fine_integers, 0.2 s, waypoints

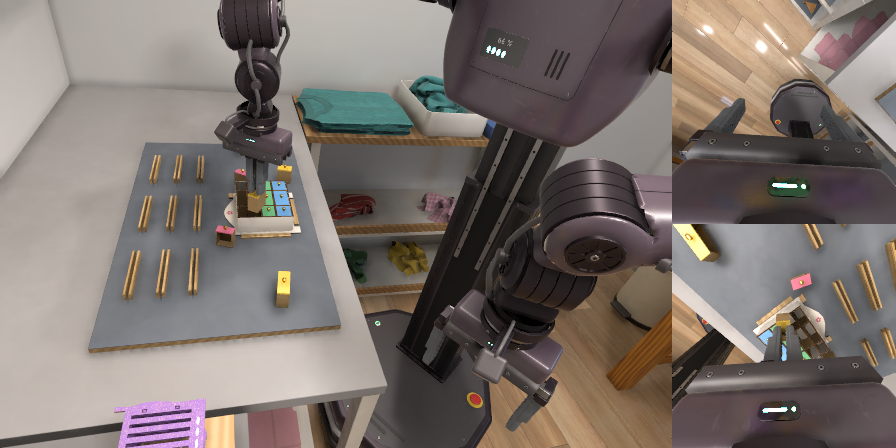R 360 -309 127, 0 0 -100, 39 -92 0, 6. L 407 177 111, 0 0 -100, 0 -100 0, 110. Base. Camera 771 192 564, -63 -47 -62, -67 73 14
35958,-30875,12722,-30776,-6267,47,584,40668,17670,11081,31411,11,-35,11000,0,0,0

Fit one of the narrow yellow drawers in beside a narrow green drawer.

35207,-32043,12438,-29121,-11750,58,0,40669,17685,11069,31408,10,-20,11000,-6,2,3
